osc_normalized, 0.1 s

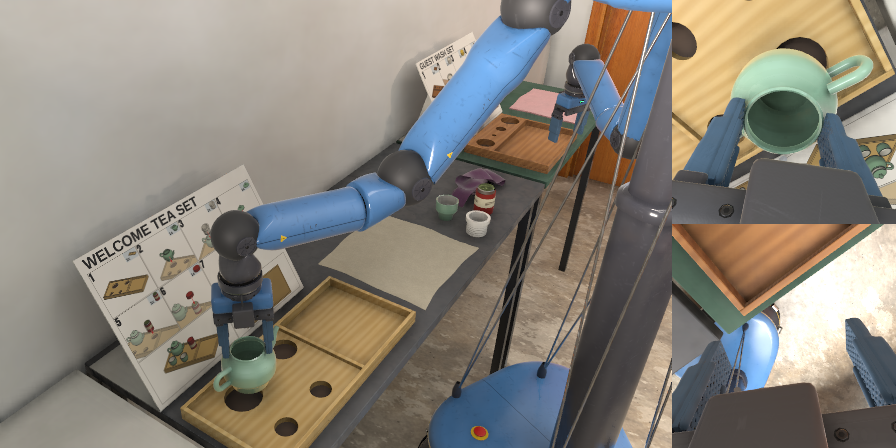R 401 -360 122, 4 -2 -100, 0 -100 2, 94. L 62 794 125, 0 0 -100, 37 93 0, 61. Base. Camera -683 1070 863, 72 -44 -54, -51 -86 1

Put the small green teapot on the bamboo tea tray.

[0.000, 0.000, 0.000, 0.000, 0.000, 0.000, -1.00, -0.016, 0.028, -0.025, -0.006, 0.000, 0.010, -0.09, 0.000, 0.000, 0.000]
